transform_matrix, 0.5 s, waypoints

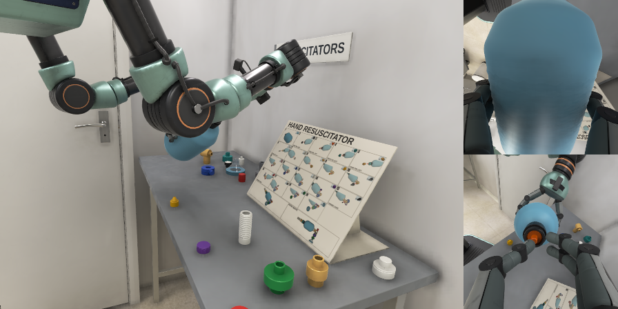R 500 -57 313, -7 83 -55, 87 32 37, 16, tips 0 -17 145, 12 16 147, -12 16 146. L 478 88 213, -2 -57 -82, 100 5 -7, 117, tips 0 67 146, 12 -67 147, -12 -67 147. Base. Camera -59 -670 396, 67 70 -25, 73 -68 4
right matrix: -0.481 0.874 -0.072 0.500 0.456 0.320 0.830 -0.057 0.749 0.367 -0.552 0.313; gripper: 0.016; thumb: 0.000 -0.017 0.145; index: 0.012 0.016 0.147; middle: -0.012 0.016 0.146
left matrix: -0.080 0.996 -0.025 0.478 0.821 0.052 -0.568 0.088 -0.565 -0.066 -0.822 0.213; gripper: 0.117; thumb: 0.000 0.067 0.146; index: 0.012 -0.067 0.147; middle: -0.012 -0.067 0.147
base: 0.000 0.000 0.000

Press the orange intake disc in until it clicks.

right matrix: -0.480 0.874 -0.070 0.504 0.460 0.319 0.828 -0.055 0.746 0.366 -0.556 0.315; index: 0.012 0.015 0.147
left matrix: -0.087 0.996 -0.022 0.477 0.822 0.059 -0.566 0.089 -0.562 -0.067 -0.824 0.214; gripper: 0.102; thumb: 0.000 0.018 0.146; index: 0.012 -0.025 0.149; middle: -0.012 -0.026 0.149
